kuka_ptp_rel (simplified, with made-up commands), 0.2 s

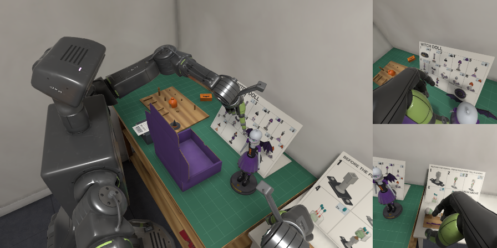R joints 51 83 -34 107 99 -62 31, 463 -343 344, 1 48 -87, 100 0 1, 17, tips 15 24 124, 16 69 126, 6 43 75, -10 40 66, -21 39 60. L joints 106 10 -93 83 70 -103 140, 566 24 351, 28 -22 -93, -43 -90 8, 50, tips 15 0 125, 15 -88 125, 6 -43 75, -10 -40 66, -22 -39 60. Torso joints 457. Base. Camera 142 -552 954, 24 70 -68, 94 -33 -1

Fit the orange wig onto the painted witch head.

R: PTP_REL {A1 -0.30, A2 0.23, A3 -0.09, A4 -0.10, A5 0.26, A6 0.40, A7 -0.35}
R: GRIP(16.6)
L: PTP_REL {A1 -0.15, A2 7.91, A3 -2.02, A4 9.23, A5 -0.98, A6 1.70, A7 0.99}
L: GRIP(34.4)
L: SET_thumb({thumb_x 0.1, thumb_y -8.2, thumb_z 0.1})
L: SET_index({index_x 0.0, index_y 9.2, index_z 0.1})
SET_torso({t1 1.1})
